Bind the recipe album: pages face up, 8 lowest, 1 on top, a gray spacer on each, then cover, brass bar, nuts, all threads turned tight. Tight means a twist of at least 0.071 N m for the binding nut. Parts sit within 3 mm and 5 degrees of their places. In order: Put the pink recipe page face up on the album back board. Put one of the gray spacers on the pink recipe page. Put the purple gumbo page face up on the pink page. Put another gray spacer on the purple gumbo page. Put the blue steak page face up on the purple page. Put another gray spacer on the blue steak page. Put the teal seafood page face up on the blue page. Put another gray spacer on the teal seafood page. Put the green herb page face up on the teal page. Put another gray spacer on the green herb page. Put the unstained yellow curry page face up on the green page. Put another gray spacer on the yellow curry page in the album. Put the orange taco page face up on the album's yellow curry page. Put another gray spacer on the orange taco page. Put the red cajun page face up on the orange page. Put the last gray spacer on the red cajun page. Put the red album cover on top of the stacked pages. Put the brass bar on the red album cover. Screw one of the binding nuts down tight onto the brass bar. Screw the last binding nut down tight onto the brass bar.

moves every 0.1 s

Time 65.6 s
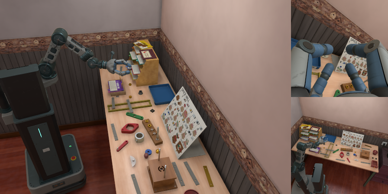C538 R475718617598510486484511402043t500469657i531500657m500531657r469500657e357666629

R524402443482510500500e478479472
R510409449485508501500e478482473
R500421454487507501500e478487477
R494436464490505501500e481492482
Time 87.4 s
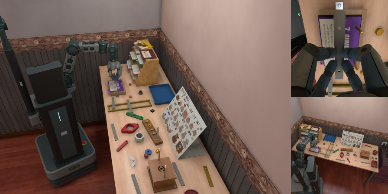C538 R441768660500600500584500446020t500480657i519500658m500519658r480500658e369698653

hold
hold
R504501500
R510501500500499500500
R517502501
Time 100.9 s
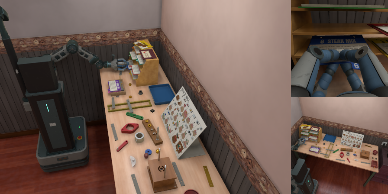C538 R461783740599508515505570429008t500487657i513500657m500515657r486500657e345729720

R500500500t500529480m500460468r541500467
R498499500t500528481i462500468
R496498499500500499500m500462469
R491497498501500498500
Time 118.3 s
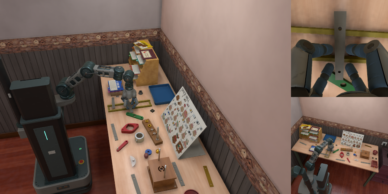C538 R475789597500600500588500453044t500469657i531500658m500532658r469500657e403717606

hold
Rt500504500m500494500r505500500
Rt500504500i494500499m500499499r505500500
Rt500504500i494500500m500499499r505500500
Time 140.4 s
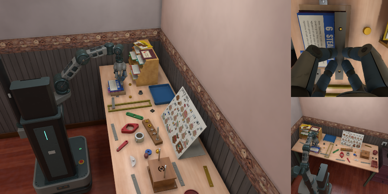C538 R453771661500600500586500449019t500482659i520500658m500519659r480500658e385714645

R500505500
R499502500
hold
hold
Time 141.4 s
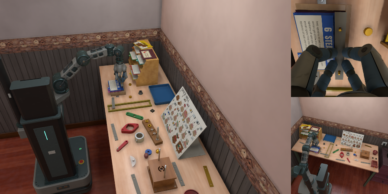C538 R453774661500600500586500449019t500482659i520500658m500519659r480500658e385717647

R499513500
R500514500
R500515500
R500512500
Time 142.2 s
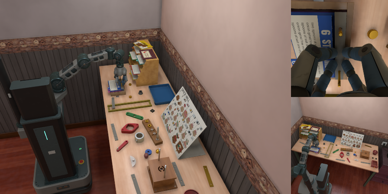C538 R453781661500600500586500449020t500481658i521500658m500520658r480500657e384725650

Rt500494499i504500499m500505499r495500500
Rt500494501i505500501m500506500r494500501
R500499500t500493501i507500501m500508501r493500501
R500494500m500505500r495500500
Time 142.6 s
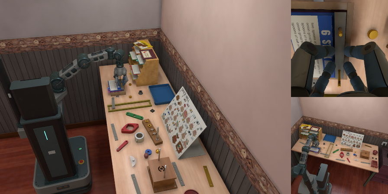C538 R453781661500600500586500449034t500473658i526500657m500527658r474500658e384725650

R500488500t500497500
R500480500
R500475500
R500472500
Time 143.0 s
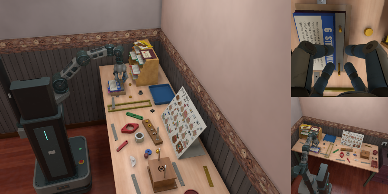C538 R453772661500600499586500449038t500471658i529500658m500528657r472500657e384717647

R501472500501500500500
R501477500
R500483500e505486477
R500490500e504492484
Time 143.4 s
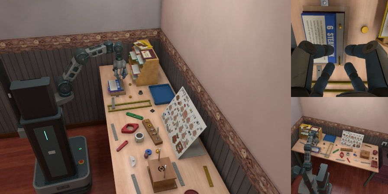C538 R452764661500600500586500449038t500471658i529500658m500528657r472500657e385708638

Re503498494
hold
hold
hold
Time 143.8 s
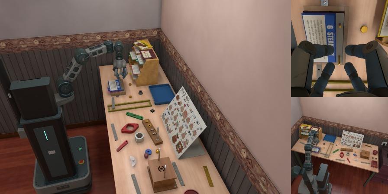C538 R453764661500600500586500449038t500471658i529500658m500528657r472500657e386707636

hold
hold
R501500501500501499500
R505501504500504496500
R510503509501509492500
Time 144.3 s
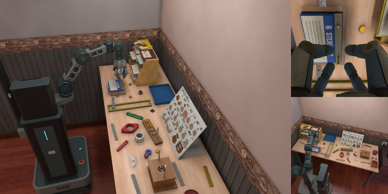C538 R454764662502600500585498447038t500471658i529500658m500528657r472500657e386707637

R515504513501514488500e488499512
R518504517503519484500e483499515
R521502521506522481500e479498516
R523498523509525477500e475497517
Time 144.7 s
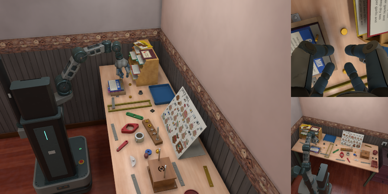C538 R462765668523597501566485427038t500471658i529500658m500528657r472500657e380707642

R522493526512527475500e470495517
R519488527517528474500e466495516
R515482527522527473500e463495514
R510476526526525472500e460496512
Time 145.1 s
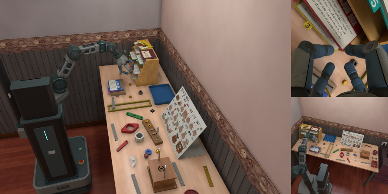C538 R472761680557582506526488404038t500471658i529500658m500528657r472500657e367705649

R504471524529523473500e459497510
R497468522531520475500e460496506
R491466519532516477500e462495503
R487466515532511479500e464497501
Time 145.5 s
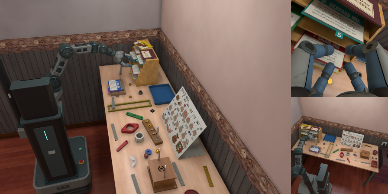C538 R472747689585551514499527404038t500471658i529500658m500528657r472500657e351704652

R484468511530508482500e468498499
R483471508527505486500e473499497
R485476506522503489500
R488482503517501492500
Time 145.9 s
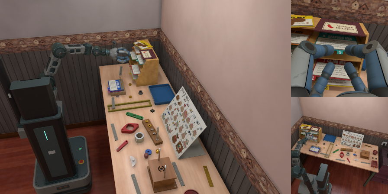C538 R466734694595524521501562422038t500471658i529500658m500528657r472500657e340703652

R492489502511500494500
R496494501505500497500
hold
hold
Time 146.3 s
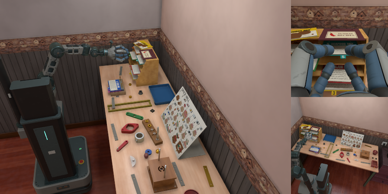C538 R464731694596517523505570429038t500471658i529500658m500528657r472500657e337702651

hold
hold
R500506499
R500512499
R500518500
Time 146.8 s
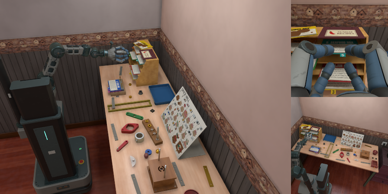C538 R464733694596517523504570428038t500471658i529500658m500528657r472500657e338703651

R500520501
R500522500
R500522500
R500518500
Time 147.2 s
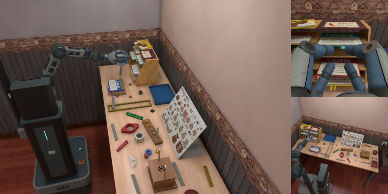C538 R464742694596517523505570428038t500471658i529500658m500528657r472500657e340705652

R500514500
R500507500
hold
R500500500
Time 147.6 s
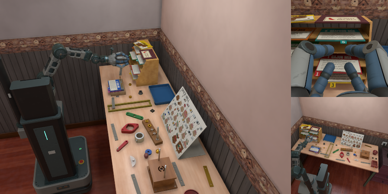C538 R464746694596517523505570428038t500471658i529500658m500528657r472500657e341706653

hold
hold
R508501501500500498500
R518502504501500495500
R529504506502500492500
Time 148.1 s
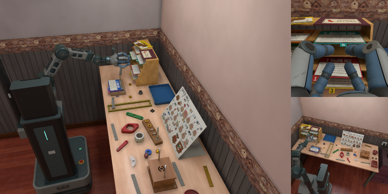C538 R469746695597513523508570429038t500471658i529500658m500528657r472500657e344708654

R534504508503499490500
R534503508502499491500
R531503507502499493500
R524501506
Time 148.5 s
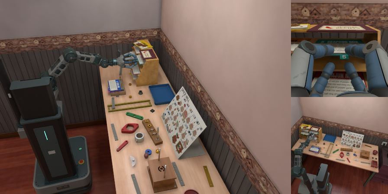C538 R483747698597501524516571431038t500471658i529500658m500528657r472500657e357716658

R518500505
R512499504500500499500
R509500502
hold
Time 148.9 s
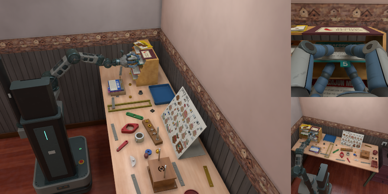C538 R488747699597500524517571431038t500471658i529500658m500528657r472500657e363719659

hold
hold
Rt500505500i495500500m500495500r505500500
hold
Rt500506500i495500500
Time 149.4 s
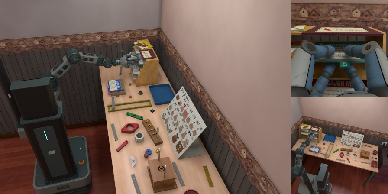C538 R488747699597500524517571431032t500475658i526500658m500525657r475500657e363719659

Rt500506500i495500500m500495500r505500500
Rt500506500i495500500m500495500r505500500
Rt500506500i495500500r505500500
Rt500506500i495500500m500495500r505500500
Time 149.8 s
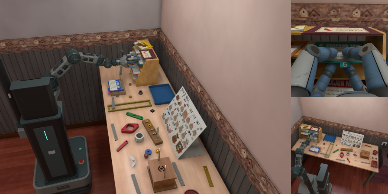C538 R488747699597500524517571431019t500482658i520500658m500520657r480500657e363719659

Rt500506500i495500500m500495500r505500500
Rt500506500i495500500m500495500r505500500
Rt500501499i495500500m500495500r501500500
Rt500500499i495500500m500500499
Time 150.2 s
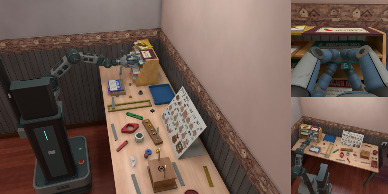C538 R488747699597500524517571431012t500486659i515500658m500517658r483500658e363719659

Rt500504498i498500499m500498499r503500499
Rt500515493i483500490m500482490r519500490
Rt500525485i469500477m500466477r534500477
R500500500t500530479i460500467m500457466r542500466
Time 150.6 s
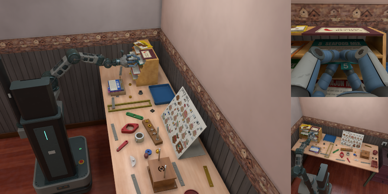C538 R488747699597500524517571431008t500488657i512500657m500515657r485500657e363719659

R498499500m500459467r541500467
R495498499i462500469m500460468r540500468
R488496497
R482495495
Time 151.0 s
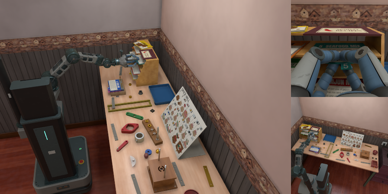C538 R486747699597500524517571431006t500489657i511500656m500514657r486500657e361718658

R474495493
R468496491
R463496490
R460498489
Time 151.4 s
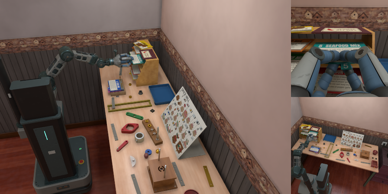C538 R472745695597500524517571431006t500489657i511500656m500514657r486500657e350712656

R459499487
R458500485500501501500
R456502481499501502500
R454503478499500502500
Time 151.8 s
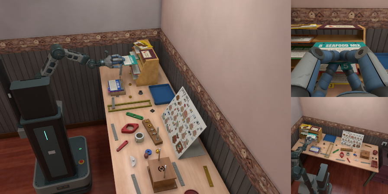C538 R454745689597501524516571431006t500489657i511500656m500514657r486500657e335705651

R454504474499500502500
R454505473499500503500
R453506472499501503500
R454507471499501503500
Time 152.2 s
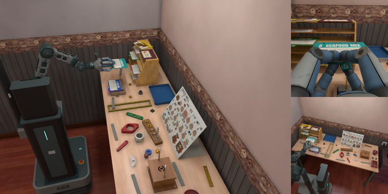C538 R434747678597505524514570430006t500489657i511500656m500514657r486500657e319699643

R460512470499500504500
R468518469499500504500
R476525469499501505500
R483530471499501505500e496502487
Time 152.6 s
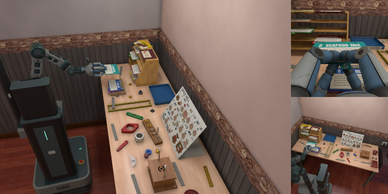C538 R420754666597510524510570429006t500489657i511500656m500514657r486500657e308696635

R491531474499500504500
R497529476499500504500
R500524483
R500516488499500502500
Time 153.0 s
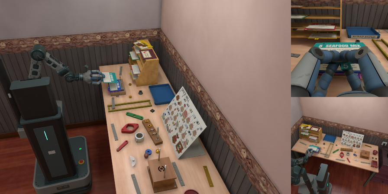C538 R417766656596515523506570429006t500489657i511500656m500514657r486500657e312698631

R499508494
R500503498500500501500t500528481m499460468r540500467
hold
hold
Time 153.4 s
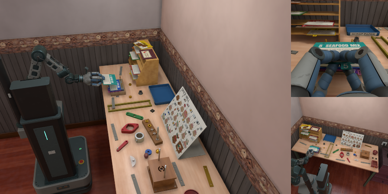C538 R417769655596517523505570428006t500489657i511500656m500514657r486500657e313699630

hold
R505500502
R511502504500501499500
R517504507501502498500
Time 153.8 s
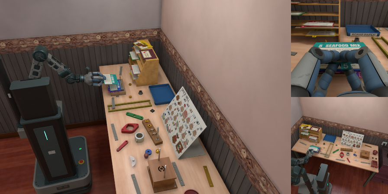C538 R420769656596516522505570429006t500489657i511500656m500514657r486500657e315700631

R521505508501502497500
R521505508501501497500
R517505506501501497500
R510506504i463499469m499460468r540499467
